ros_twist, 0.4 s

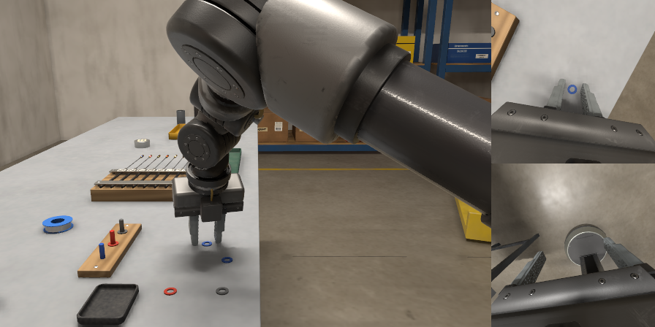R 452 67 984, 0 0 -100, 0 -100 0, 110. L 553 644 865, 36 10 -93, 26 -97 0, 30. Camera -122 555 1175, 97 3 -26, 2 -100 -1

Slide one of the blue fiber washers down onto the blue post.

right_twist: {linear: {x: 0.000, y: 0.000, z: 0.000}, angular: {x: 0.00, y: 0.00, z: 0.00}}
right_gripper: {position: 0.110}
left_twist: {linear: {x: 0.000, y: 0.001, z: -0.001}, angular: {x: 0.00, y: 0.00, z: 0.00}}
left_gripper: {position: 0.000}
